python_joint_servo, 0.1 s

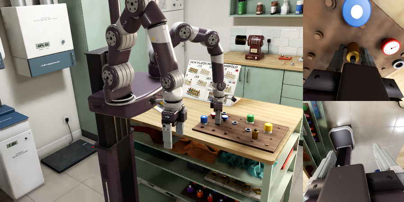R joints 13 15 18 128 0 18 -13, 330 -248 268, 0 0 -100, 0 -100 0, 94. L joints 42 48 48 78 0 6 151, 315 416 41, 1 1 -100, -22 98 1, 44. Torso joints 908. Base. Camera 693 -1024 759, -46 81 -37, 88 48 -6
right.servo_j([0.220, 0.266, 0.316, 2.241, 0.001, 0.320, -0.221])
right.gripper.move(0.094)
left.servo_j([0.727, 0.829, 0.829, 1.368, -0.008, 0.104, 2.639])
left.gripper.move(0.044)
torso.move(0.908)
base.move(0.000, 0.000, 0.000)

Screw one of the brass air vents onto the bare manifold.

left.servo_j([0.726, 0.829, 0.829, 1.368, -0.012, 0.106, 2.645])
left.gripper.move(0.000)
